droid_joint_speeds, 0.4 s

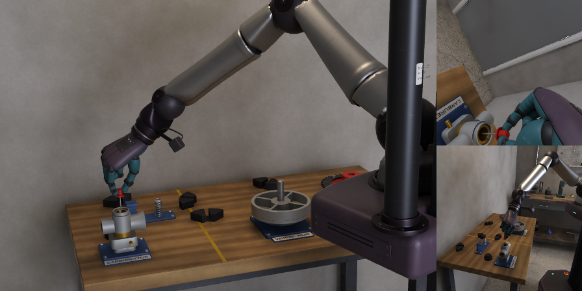R joints -3 57 29 76 12 20 -92, 649 297 979, 37 -5 -93, 6 100 -2, 2, tips 15 33 124, 16 56 126, 7 45 63, -10 43 56, -22 42 51. Torso joints 778. Camera -779 991 1563, 79 -54 -30, -57 -82 -4

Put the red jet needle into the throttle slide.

[0.02, 0.15, 0.03, -0.03, -0.03, -0.10, -0.06, 1.00, 0.000, 0.000, 0.000, 0.000, 0.000, 0.000, 0.000, 0.000, 0.000, 0.000, 0.000, 0.000, 0.000, 0.000, 0.000, 0.000]
